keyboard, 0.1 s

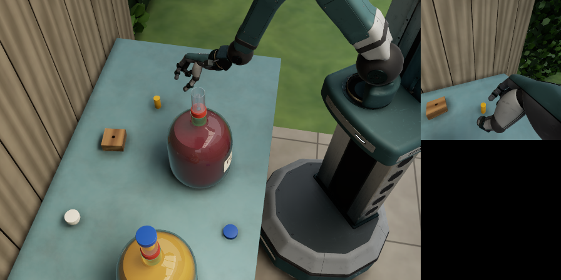R -92 1019 957, -53 79 -31, -53 -2 85, 26, tips 15 18 124, 15 75 125, 6 43 74. Base. Camera 1202, 0 81 58, 100 0 0

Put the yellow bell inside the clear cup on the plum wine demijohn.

> a8 f17 w12 e1 z2
